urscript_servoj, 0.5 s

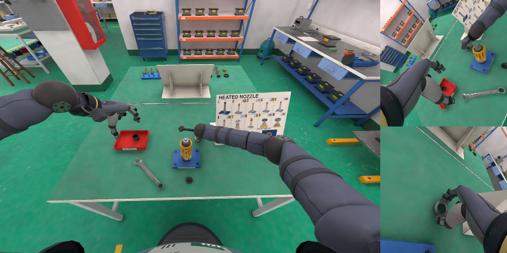R joints 62 14 -93 67 28 -61 84, 635 -54 16, 0 0 -100, 99 -17 0, 40, tips 16 20 124, 24 75 125, 6 74 125, -10 40 64, -21 39 58. L joints 87 74 -81 127 78 -62 26, 466 239 309, 0 0 -100, -87 49 0, 80, tips 15 1 125, 24 -94 126, 6 -94 125, -10 -41 67, -21 -39 60. Torso joints 775. Base. Head 0 48. Camera 129 0 685, 67 0 -74, 0 -100 0
servoj([1.0786, 0.2455, -1.6260, 1.1627, 0.4945, -1.0566, 1.4613]) # right
rq_move(149) # right
set_thumb([0.016, 0.020, 0.124]) # right
set_index([0.024, 0.075, 0.125]) # right
set_middle([0.006, 0.074, 0.125]) # right
set_ring([-0.010, 0.040, 0.064]) # right
set_little([-0.021, 0.039, 0.058]) # right
servoj([1.5169, 1.2916, -1.4062, 2.2101, 1.3559, -1.0818, 0.4586]) # left
rq_move(41) # left
set_thumb([0.015, 0.001, 0.125]) # left
set_index([0.024, -0.094, 0.126]) # left
set_middle([0.006, -0.094, 0.125]) # left
set_ring([-0.010, -0.041, 0.067]) # left
set_little([-0.021, -0.039, 0.060]) # left
set_torso([0.775])
set_base([0.000, 0.000, 0.0000])
set_head([0.0008, 0.8373])

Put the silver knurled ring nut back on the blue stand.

servoj([1.1180, 0.2636, -1.6390, 1.2145, 0.5263, -1.0886, 1.4683]) # right
rq_move(189) # right
set_thumb([0.016, 0.042, 0.119]) # right
set_index([0.022, 0.061, 0.123]) # right
set_middle([0.006, 0.062, 0.122]) # right
set_ring([-0.010, 0.040, 0.059]) # right
set_little([-0.021, 0.040, 0.053]) # right
servoj([1.5165, 1.2920, -1.4065, 2.2108, 1.3551, -1.0812, 0.4590]) # left
set_middle([0.006, -0.095, 0.125]) # left
set_little([-0.021, -0.039, 0.059]) # left
